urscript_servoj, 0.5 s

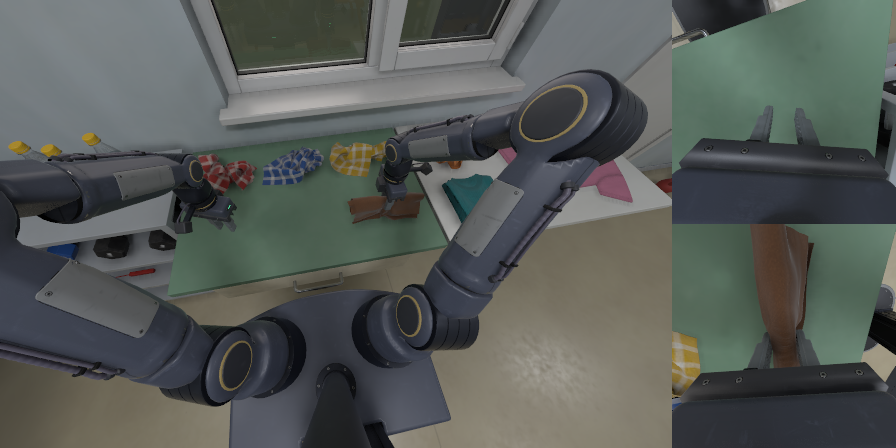R joints 8 28 6 108 -32 48 -71, 431 -251 826, -1 0 -100, -100 0 1, 32. L joints -13 19 -16 113 -20 50 -9, 401 243 872, 0 0 -100, 34 94 0, 30. Torso joints 435. Base. Head -10 60. Camera 37 -12 1432, 49 -9 -87, -18 -98 0
servoj([0.1481, 0.4811, 0.1040, 1.8914, -0.5501, 0.8396, -1.2391]) # right
rq_move(181) # right
servoj([-0.2315, 0.3247, -0.2812, 1.9696, -0.3418, 0.8770, -0.1649]) # left
rq_move(185) # left
set_torso([0.435])
set_base([0.000, 0.000, 0.0000])
set_head([-0.1784, 1.0511])

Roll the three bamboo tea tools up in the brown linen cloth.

servoj([0.1573, 0.4766, 0.1032, 1.8860, -0.5510, 0.8347, -1.2498]) # right
rq_move(189) # right
set_base([0.000, 0.000, -0.0004])
